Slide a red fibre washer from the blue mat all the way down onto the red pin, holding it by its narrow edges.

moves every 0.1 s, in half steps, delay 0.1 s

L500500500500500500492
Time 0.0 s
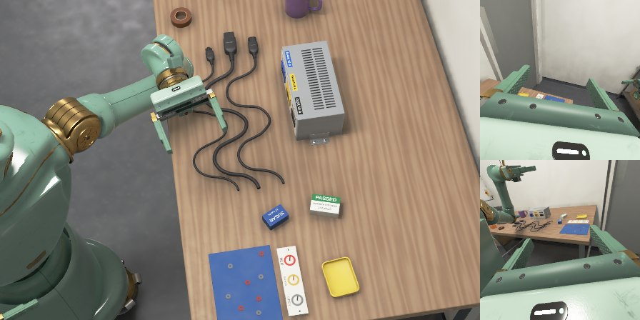C560 R390893376584508554555495416110e303947356 L467850459537506407407511464110e444913538

L504508498504504500500
L510522492508508500488
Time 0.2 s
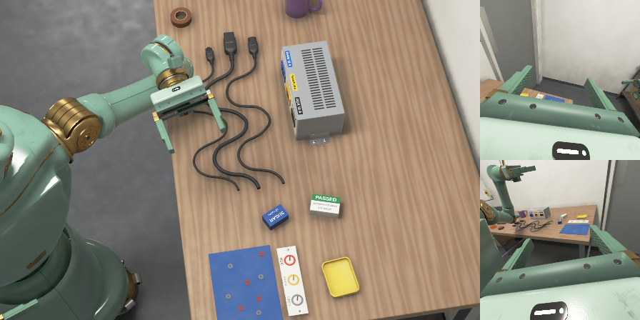C560 R390893376584508554555495416110e303947356 L467850459537507407407511464102e444913538

L518544485514512502500
L531564479518516503487
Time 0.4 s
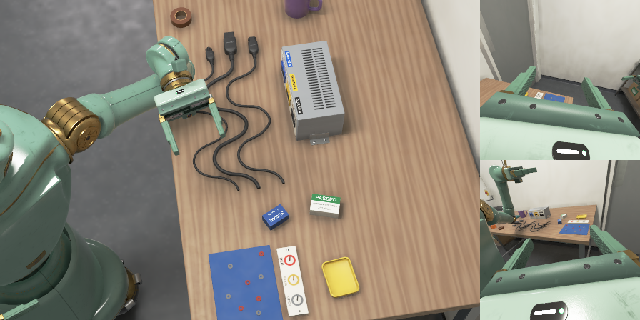C560 R391893376584508554555495416110e303947356 L469853458533510406406513468090e443913538

L537578475520520503500
L541584473520520503487
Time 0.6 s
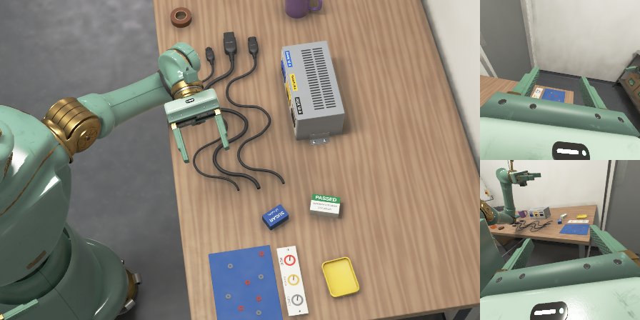C560 R391893376584508554555495416110e303947356 L473861455527517405404514475077e442914538

L541586473522520503500
R498498500 L541586473522520501487
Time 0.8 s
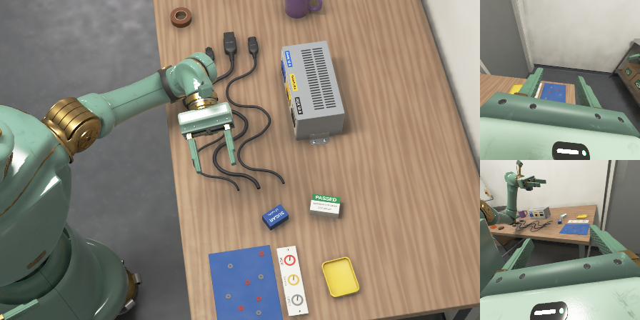C560 R391893376584508554555496416110e303947356 L477871452519524405402514484064e442915539

L543586473522520501500
L543586473522518503487
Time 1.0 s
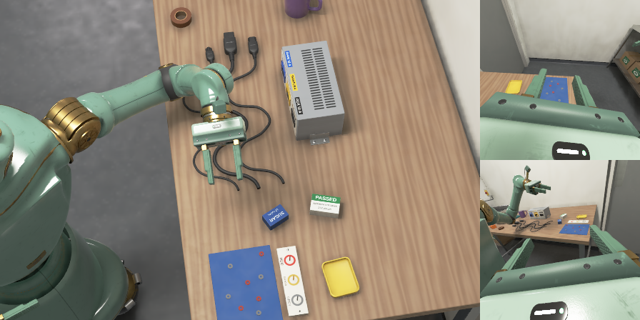C560 R390893376584508554555495416110e303947356 L482880449512532406401515493051e442914539

L543586473522518503500
L541584473520520503492e528458491
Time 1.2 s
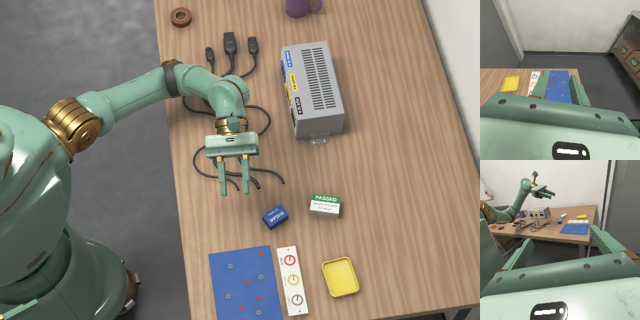C560 R390893376584508554555495416110e303947356 L487890446505540408401514501038e443910540

L539586475520520503500e533460483
L535590479522518503500e533468477
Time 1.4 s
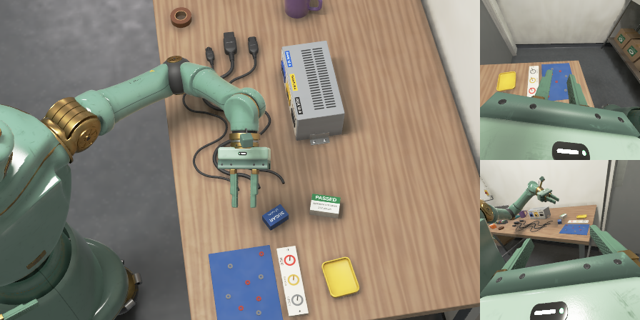C560 R390893376584508554555495416110e303947356 L491899443497546411401513510030e446906539

L531592481522518501500e533488465
L525592479520518501500e531512453
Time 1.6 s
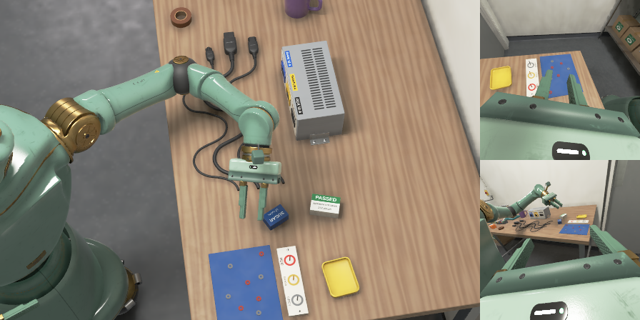C560 R390893376584508554555496416110e303947356 L494910440490554416402511518030e450902536

L517594479520518501500e528524447
L511594482522518501500e524526447
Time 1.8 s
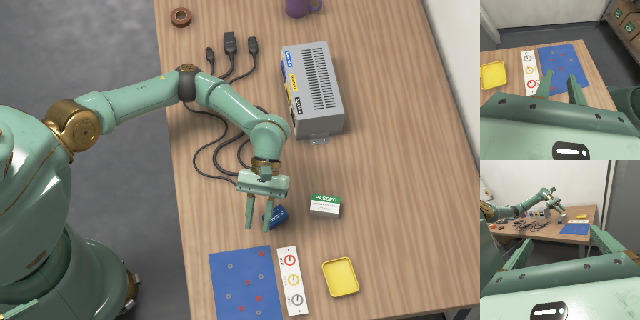C560 R390893376584508554555496416110e303947356 L497920438484559421404509526030e454903531

L502582486522518503500
L498568490520518503500
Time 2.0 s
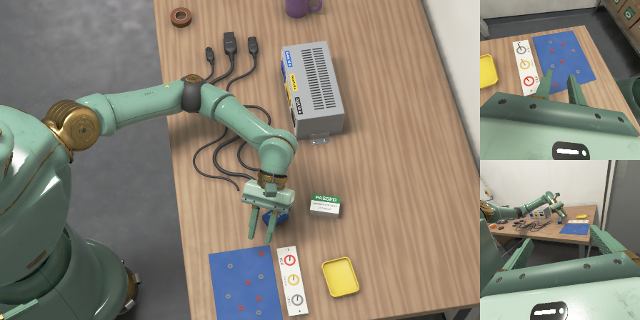C560 R390893376584508554555495416110e303947356 L497931436478565428406505534030e456906526

L496548494518514501500
L496528498514510500500
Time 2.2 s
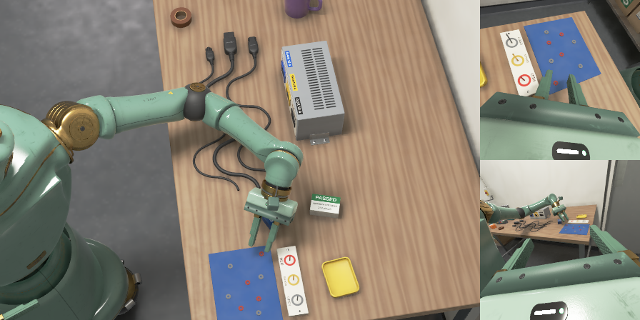C560 R390893376584508554555496416110e303947356 L497937435472570434408502540030e458908520

L498512500
L498504502502502498500
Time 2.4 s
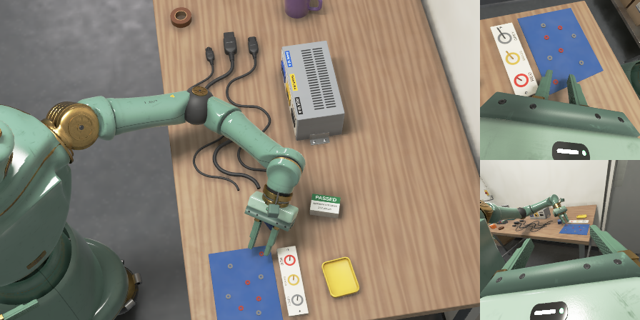C560 R390893376584508554555495416110e303947356 L497940435470573438410500543030e460908518

hold
hold
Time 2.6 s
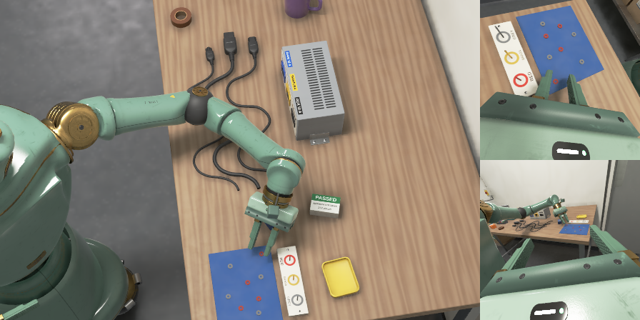C560 R390893376584508554555495416110e303947356 L497940435470573438410500544030e460908517

L500498500
hold
L500498500500500500496
L500502498
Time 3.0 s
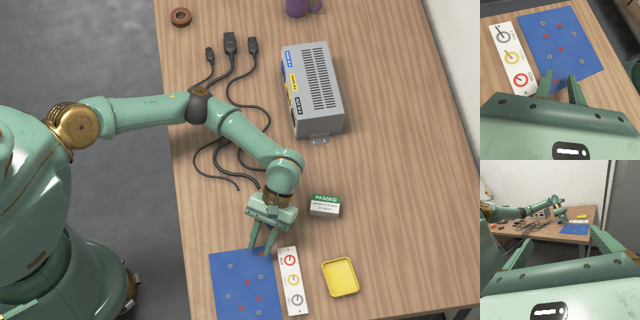C560 R390893376584508554555496416110e303947356 L497940435471573438410500543030e460908518

L502504498500500500491
L502508498
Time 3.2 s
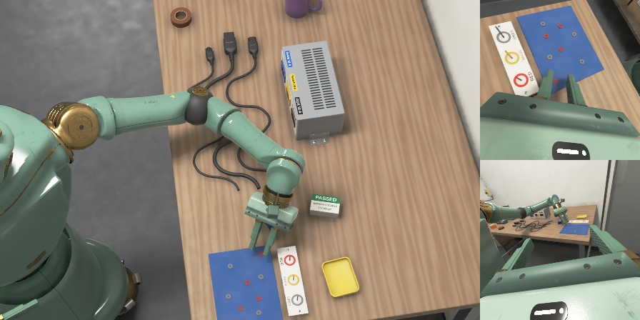C560 R390893376584508554555496416110e303947356 L497940435471573439410500544026e460908517

L504510498500500500494
L502514498
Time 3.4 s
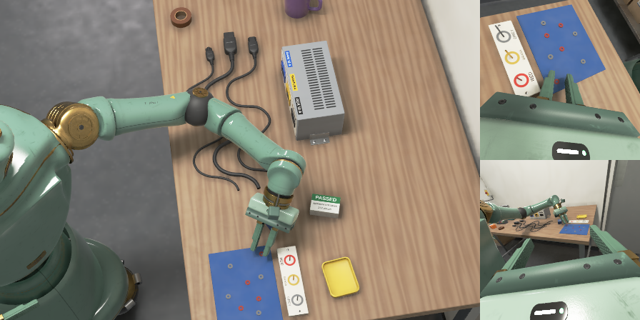C560 R390893376584508554555496416110e303947356 L497941434471573439410500544021e460908517

L502514498
L500512500
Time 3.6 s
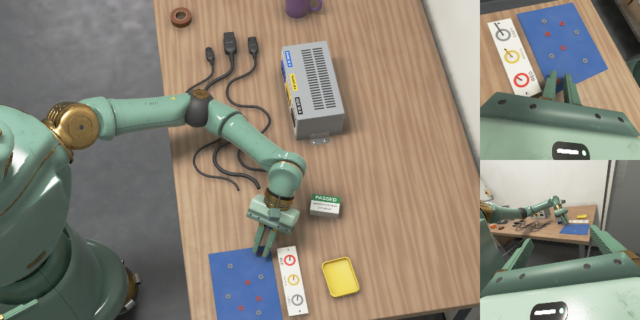C560 R390893376584508554555496416110e303947356 L497943434470573439410500544015e460909516

L500508500
L500504500
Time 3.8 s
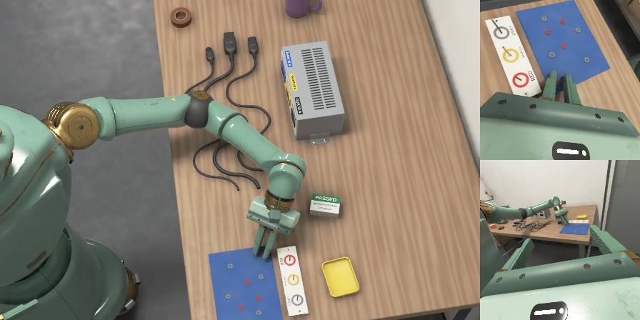C560 R390893376584508554555496416110e303947356 L498944434470573439410500544015e460909516

hold
hold
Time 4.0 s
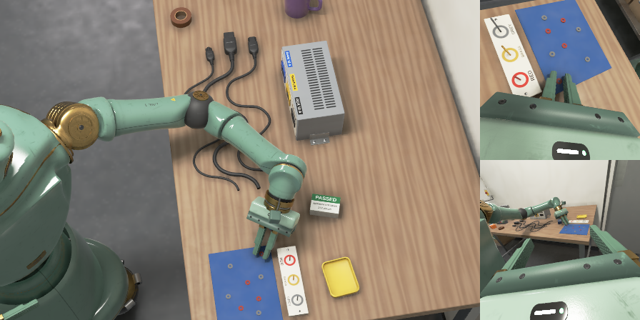C560 R390893376584508554555496416110e303947356 L498945434470573439410500544015e460910516

L500500500500500500497
hold
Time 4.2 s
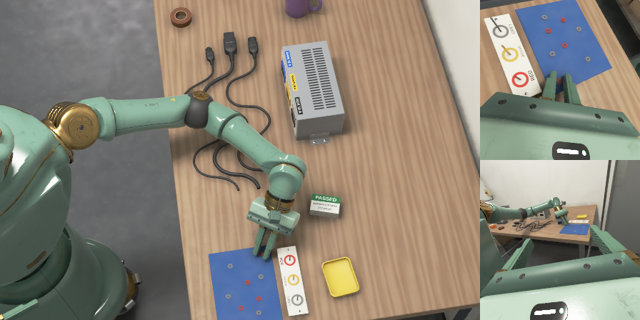C560 R390893376584508554555495416110e303947356 L498945434471573439410500544015e460910516

hold
hold
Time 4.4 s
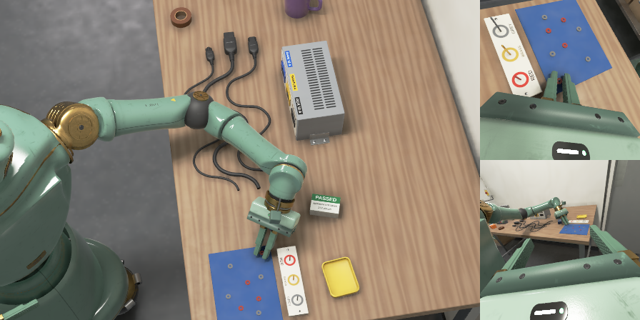C560 R390893376584508554555495416110e303947356 L498945434470573439410500544012e460910516

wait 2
L498500502500500500504
hold
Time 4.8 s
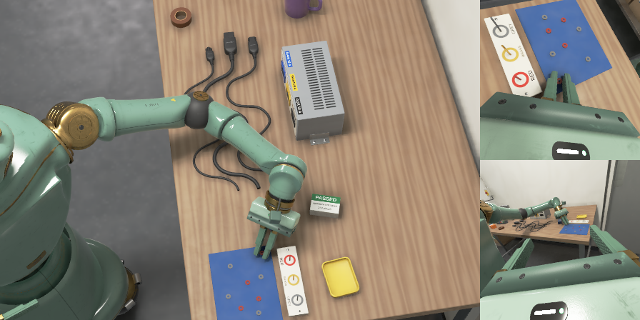C560 R390893376584508554555496416110e303947356 L498945434470573439410500544013e460910516

hold
hold
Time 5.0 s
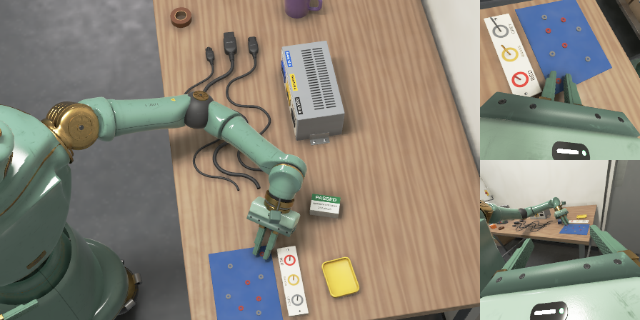C560 R390893376584508554555496416110e303947356 L498945434471573438410500544016e460910516

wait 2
L500496500
L500494500
hold
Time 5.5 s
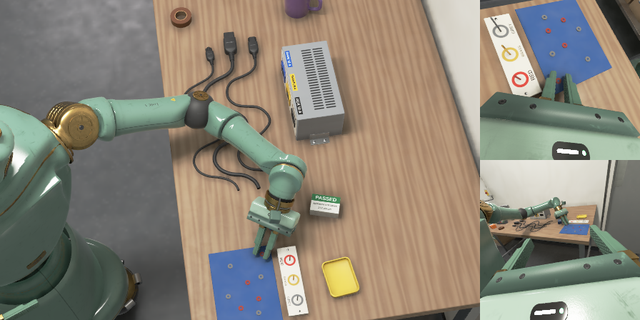C560 R390893376584508554555496416110e303947356 L498945434470573439410500544016e460910516

L502498500
L502502500
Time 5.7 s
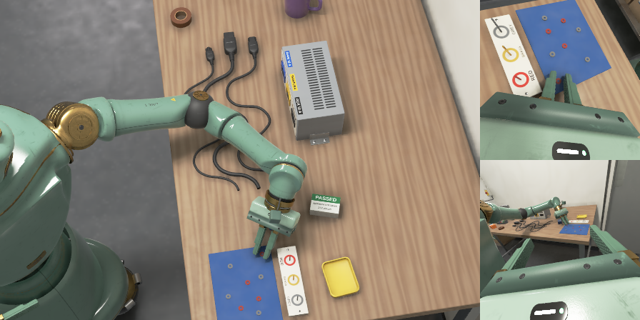C560 R390893376584508554555496416110e303947356 L498945434470573439410500544016e460909516

hold
L498502500
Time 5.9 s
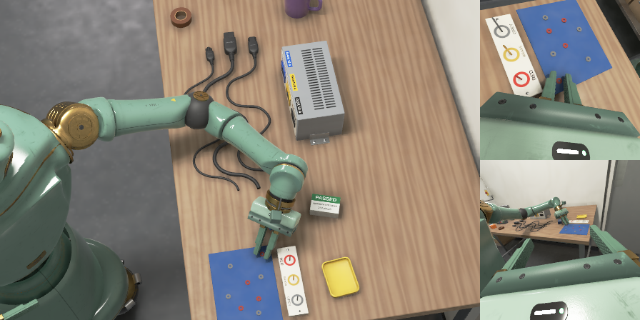C560 R390893376584508554555496416110e303947356 L498945434470573439410500544016e460909515

L498500500500500500496
hold
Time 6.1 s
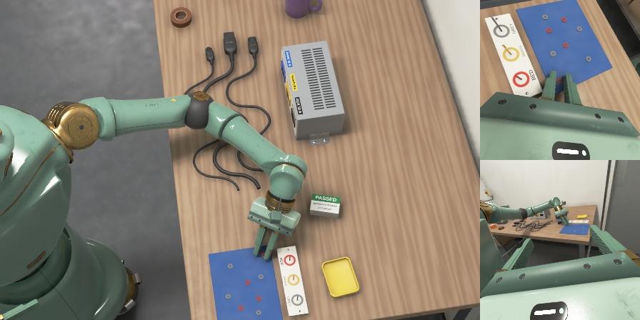C560 R390893376584508554555495416110e303947356 L498945434470573439410500544014e460910515

hold
hold
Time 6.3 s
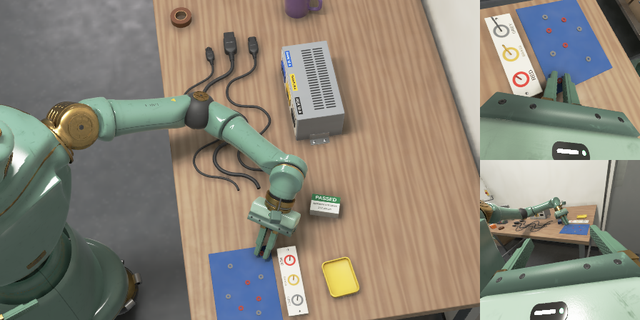C560 R390893376584508554555495416110e303947356 L498945434470573439410500544012e460910515

L500500500500500500504
hold
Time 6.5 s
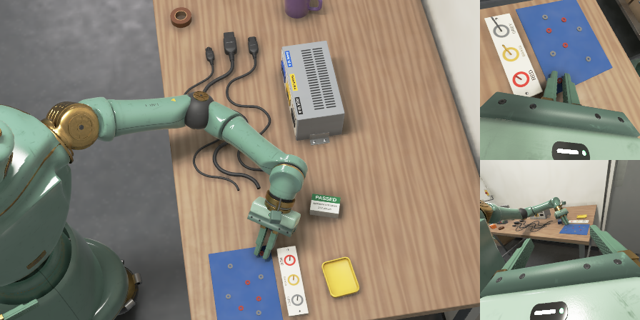C560 R390893376584508554555495416110e303947356 L498945434470573439410500544015e460910515

hold
hold
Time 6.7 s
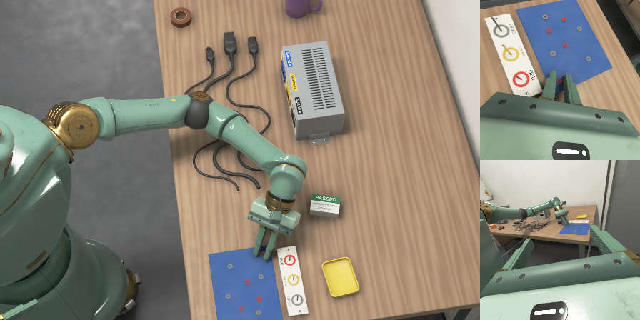C560 R390893376584508554555495416110e303947356 L498945434470573439410500544016e460910515

hold
hold
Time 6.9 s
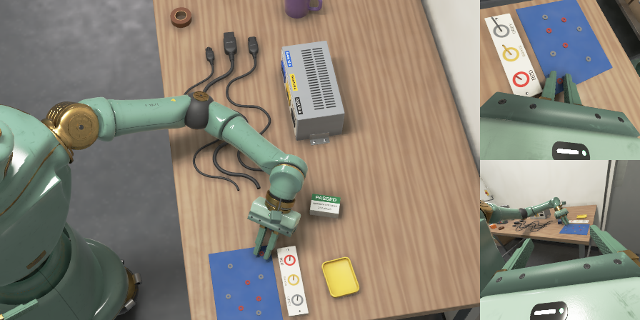C560 R390893376584508554555495416110e303947356 L498945434470573439410500544016e460910515

hold
hold
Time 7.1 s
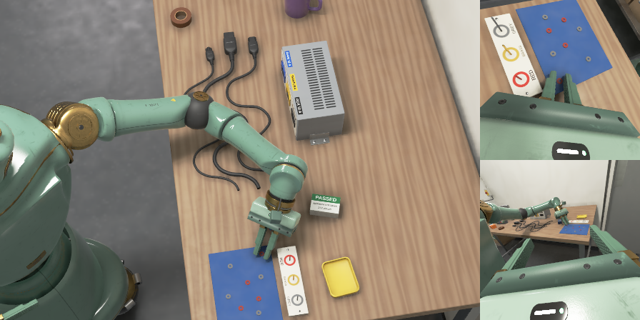C560 R390893376584508554555495416110e303947356 L498945434470573439410500544016e460910515

L498498500
L498496500
hold
L498498502
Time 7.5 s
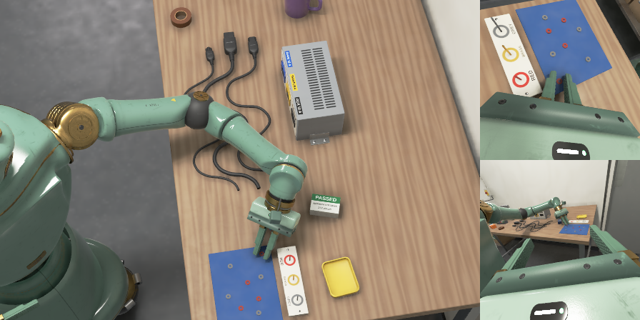C560 R390893376584508554555496416110e303947356 L498945434470573439410500544016e460910515

L498502502
L498504500
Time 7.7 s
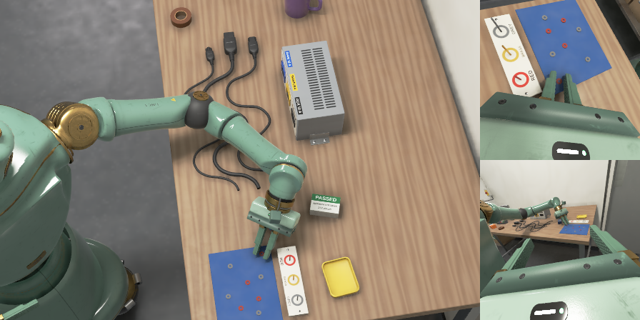C560 R390893376584508554555496416110e303947356 L498945434470573439410500544016e460909516

hold
hold
L500502500500500500496
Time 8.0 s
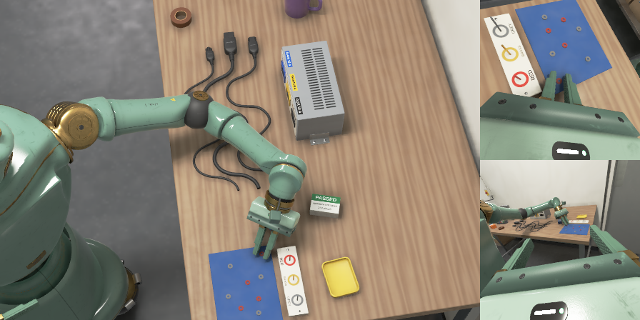C560 R390893376584508554555495416110e303947356 L498945434471573439410500543016e460910516

hold
hold
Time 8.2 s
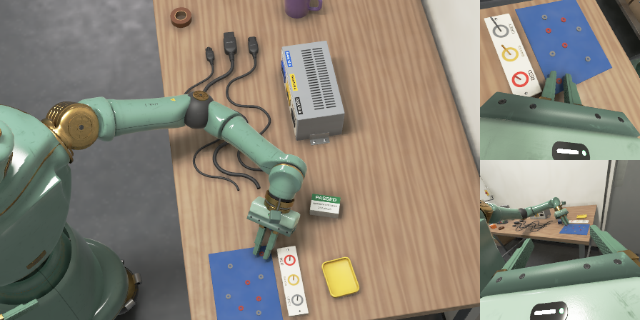C560 R390893376584508554555495416110e303947356 L498945434471573438410500543012e460910516

L498502500
hold
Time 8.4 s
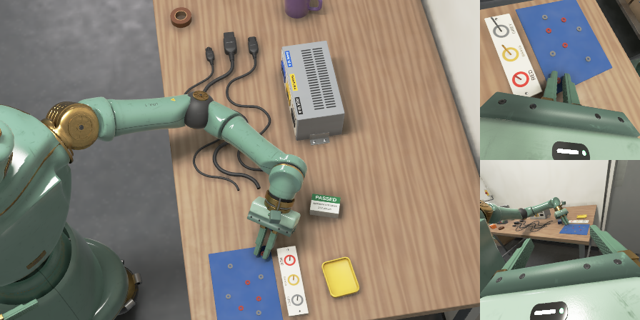C560 R390893376584508554555495416110e303947356 L498945434471573438410501543012e460910516

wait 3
L498502500500500500504
hold
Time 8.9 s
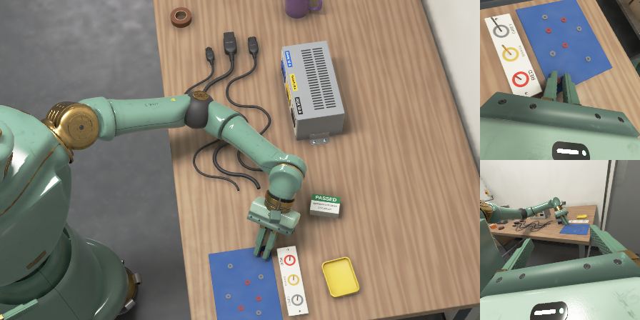C560 R390893376584508554555495416110e303947356 L498945434471573438410501543012e460910516

L498500500
L500498500
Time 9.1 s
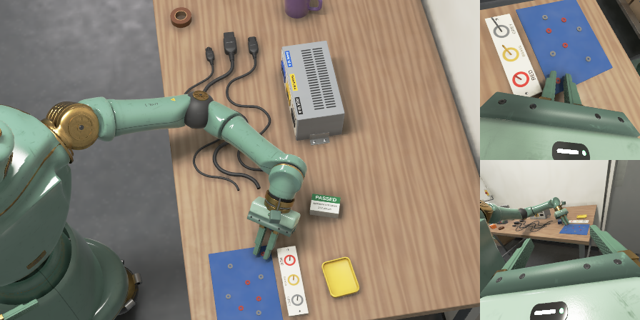C560 R390893376584508554555495416110e303947356 L498945434471573438410501543016e460910516

L502496498
hold
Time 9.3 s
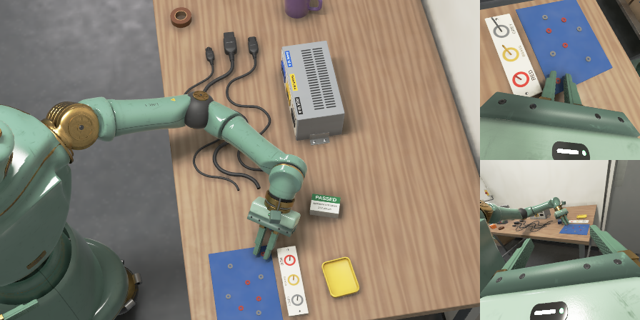C560 R390893376584508554555496416110e303947356 L498945434471573438410500543016e460910516

L502500500
hold
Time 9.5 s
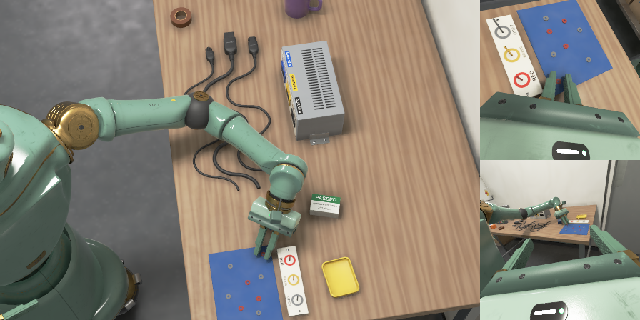C560 R390893376584508554555496416110e303947356 L498945434471573438410500543016e460909515

L500502500
hold
hold
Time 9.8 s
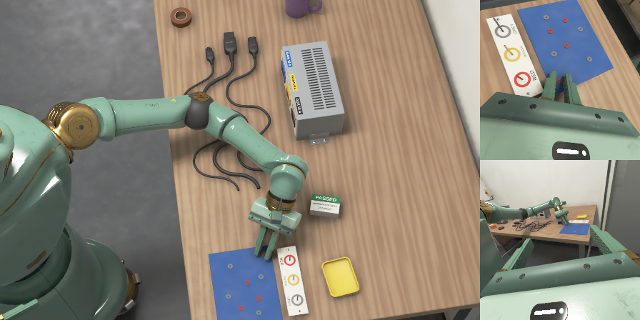C560 R390893376584508554555495416110e303947356 L498945434471573438410501543016e460910515

L498500500500500500497
hold
